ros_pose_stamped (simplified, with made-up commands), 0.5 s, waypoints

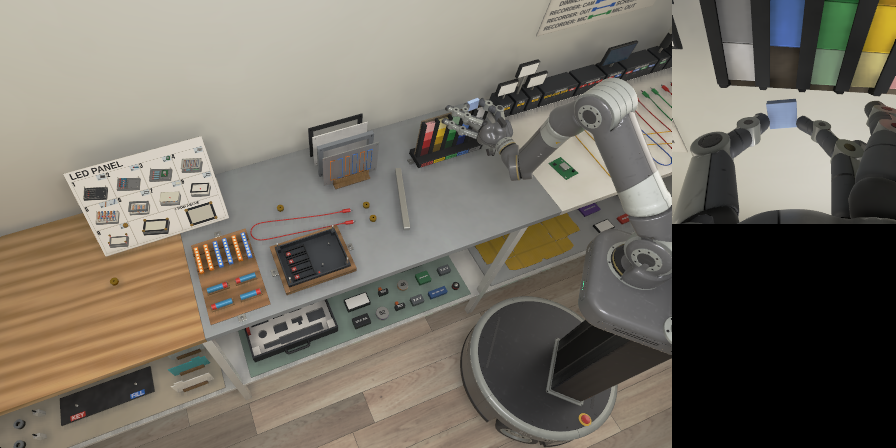R 610 -428 238, 71 -70 4, 70 71 -1, 36, tips 0 -32 176, 30 109 168, 0 27 178, -30 110 169. Base. Camera 571 852 1334, 22 -50 -84, -92 -40 0
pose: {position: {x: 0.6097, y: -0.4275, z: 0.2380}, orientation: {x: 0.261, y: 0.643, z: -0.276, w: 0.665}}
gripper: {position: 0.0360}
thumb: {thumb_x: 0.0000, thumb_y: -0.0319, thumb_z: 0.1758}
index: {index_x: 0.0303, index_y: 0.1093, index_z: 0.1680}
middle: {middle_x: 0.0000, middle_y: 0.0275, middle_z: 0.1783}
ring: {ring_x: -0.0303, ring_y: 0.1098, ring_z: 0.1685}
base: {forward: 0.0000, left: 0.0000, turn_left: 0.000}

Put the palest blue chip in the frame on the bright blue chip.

pose: {position: {x: 0.6120, y: -0.4304, z: 0.2353}, orientation: {x: 0.260, y: 0.642, z: -0.275, w: 0.666}}
gripper: {position: 0.0212}
thumb: {thumb_x: 0.0000, thumb_y: -0.0279, thumb_z: 0.1749}
index: {index_x: 0.0303, index_y: 0.1086, index_z: 0.1688}
middle: {middle_x: 0.0000, middle_y: 0.0216, middle_z: 0.1768}
ring: {ring_x: -0.0303, ring_y: 0.1094, ring_z: 0.1688}
base: {forward: 0.0000, left: 0.0000, turn_left: -0.001}
